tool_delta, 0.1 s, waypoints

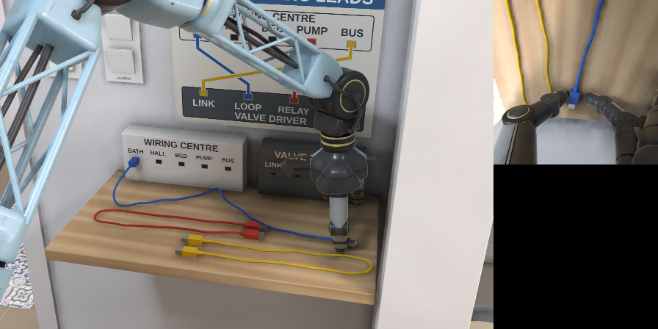R 179 602 940, 10 99 -1, 17 0 99, 27, tips 0 -26 176, 30 125 157, 0 24 178, -30 119 162. Camera 626, 0 44 90, 100 -1 0

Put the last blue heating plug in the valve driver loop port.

R501501504500500499492t500504500i500500500m500495500r500506494
